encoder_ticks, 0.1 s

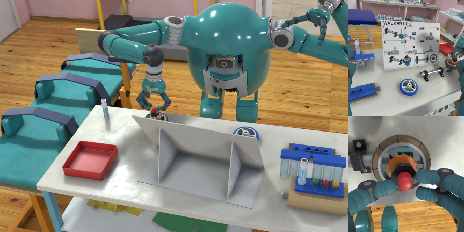R joints 112 71 -68 103 -81 102 -29, 503 -232 125, -1 -10 -99, -7 -99 10, 22, tips 0 -20 129, 12 19 130, -12 19 130. L joints 22 71 84 141 -69 81 -59, 316 306 374, 84 -51 -19, -50 -86 11, 126, tips 0 75 145, 12 -74 147, -12 -74 147. Torso joints 394. Base. Camera 1863 209 1128, -78 -21 -59, -20 98 -8
3324,2860,1270,3216,1129,3207,1723,22,0,-20,129,12,19,130,-12,19,130,2301,2851,3007,3654,1261,2974,1372,126,0,75,145,12,-74,147,-12,-74,147,394,0,0,2048

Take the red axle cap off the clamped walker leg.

3314,2860,1268,3221,1122,3198,1725,22,0,-20,129,12,20,130,-12,20,130,2301,2851,3008,3654,1261,2974,1372,126,0,75,145,12,-74,147,-12,-74,147,394,0,0,2048
